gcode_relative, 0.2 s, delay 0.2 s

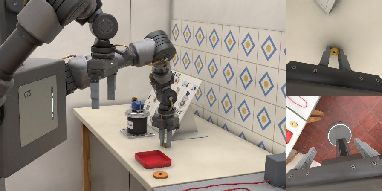R 314 43 336, 0 0 -100, 0 -100 0, 110. L 343 681 14, 0 0 -100, 93 -36 0, 23. Camera 785 -1153 621, -28 94 -21, 96 29 1

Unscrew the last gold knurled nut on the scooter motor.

T2 G91 G1 X0.2 Y0.0 Z5.1 A0.0 B0.0 C-0.3 S38.1
